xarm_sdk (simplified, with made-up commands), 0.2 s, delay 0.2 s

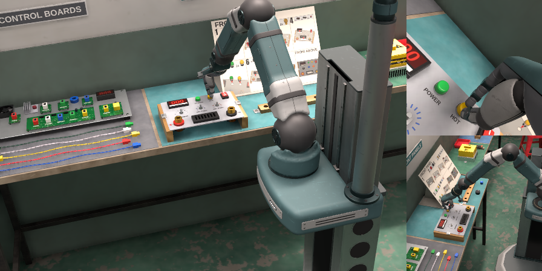R 151 -608 74, 0 -1 -100, 12 -99 1, 0, tips 15 37 124, 16 55 125, 6 43 72. Base. Camera 537 1176 1117, -16 -81 -56, -97 23 -6
arm.set_servo_cartesian([150.9, -608.2, 74.1, 179.3, -0.1, 6.9])
arm.set_gripper_position(0)
arm.move_thumb(14.6, 37.5, 123.9)
arm.move_index(16.3, 54.6, 124.8)
arm.move_middle(6.5, 43.3, 71.5)
base.move(0.0, 0.0, 0.0)

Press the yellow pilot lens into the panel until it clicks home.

arm.set_servo_cartesian([140.1, -597.5, 90.2, 180.1, -0.4, 5.7])
arm.set_gripper_position(251)
arm.move_thumb(14.8, 15.8, 124.0)
arm.move_index(15.0, 78.6, 124.9)
arm.move_middle(6.5, 43.3, 74.1)
